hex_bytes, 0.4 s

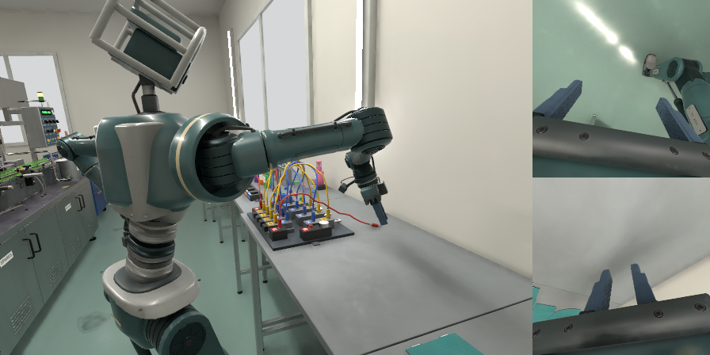R 351 353 861, 36 92 -15, 37 0 93, 29. L -528 541 1026, 1 100 -1, 73 -2 -68, 110. Base. Camera 1332, -1 22 97, 100 6 0

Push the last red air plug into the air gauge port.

7E080880A7F87E47F6BB6800800800800800800000800800800
